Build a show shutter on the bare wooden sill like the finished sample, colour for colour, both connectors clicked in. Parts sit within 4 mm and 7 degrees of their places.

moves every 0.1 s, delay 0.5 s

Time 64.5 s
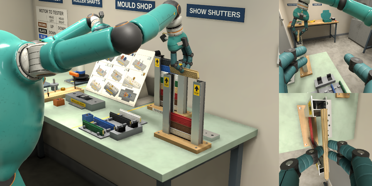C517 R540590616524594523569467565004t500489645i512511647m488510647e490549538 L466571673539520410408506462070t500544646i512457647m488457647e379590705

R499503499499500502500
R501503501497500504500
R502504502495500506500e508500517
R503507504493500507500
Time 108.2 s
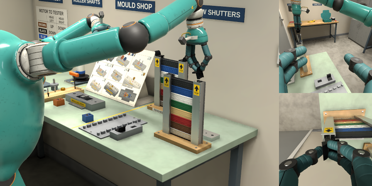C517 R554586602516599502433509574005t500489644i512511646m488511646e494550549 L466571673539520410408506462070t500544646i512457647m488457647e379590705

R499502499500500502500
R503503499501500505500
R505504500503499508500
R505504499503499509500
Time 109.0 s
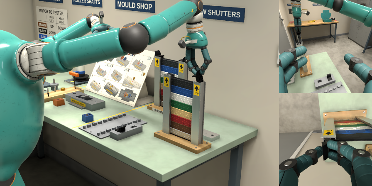C517 R554590601511599502433506574005t500489644i512511646m488511646e495551550 L466571673539520410408506462070t500544646i512457647m488457647e379590705

R501500500500500501500t500518491i500484492m500482491
R503501500499500504500t500512495i500488495m500487494
R503503501498499507500t500508497i500491496m500489495
R503505501498499506500t500506498i500493497m500491496
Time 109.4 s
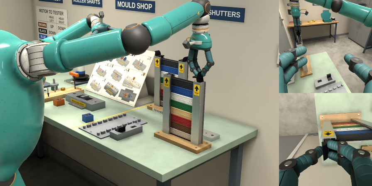C517 R554590601506600504433501574005t500489644i512511646m488511646e496552552 L466571673539520410408506462070t500544646i512457647m488457647e379590705

R502507501499499504500t500505499i500494498m500493497
R501510501t500504499i500495499m500494498
R500513501499500501500t500504499i500496499m500495498
R499514502t500504499m500496499
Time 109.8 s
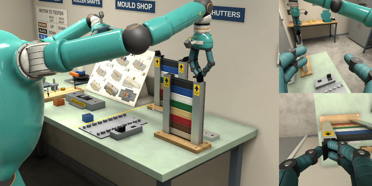C517 R555590601502600503432499574005t500489644i512511646m488511646e496552554 L466570673539520410408506462070t500544646i512457647m488457647e379590705

R499513502i500498499m500497499
R500516502t500506498m500499500
R500519502t500506498m500500501
Ri500500501
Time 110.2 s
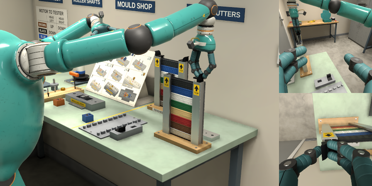C517 R556593601497600502432496573007t500486645i512510646m488510645e498554559 L466571673539520410408506462070t500544646i512457647m488457647e379590705

hold
R501507500
R502502499i500501502
R502498499
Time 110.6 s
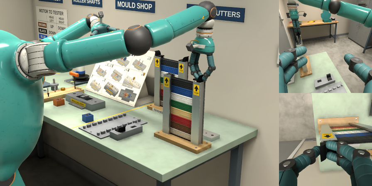C517 R555596602497600502432496573007t500484646i512508644m488508644e498554558 L466571673539520410408506462070t500544646i512457647m488457647e379590705

R502494499t500506498
R501494499i500498500
hold
Rm500497499
hold
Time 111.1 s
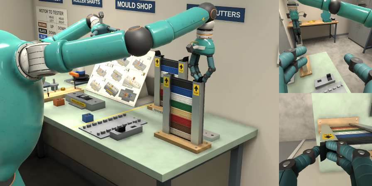C517 R555595602496600502432496573008t500484646i512509645m488509645e498554559 L466571673539520410408506462070t500544646i512457647m488457647e379590705

hold
hold
R500502500t500502499i500498499m500498499
R500501500t500501500i500499500m500500501
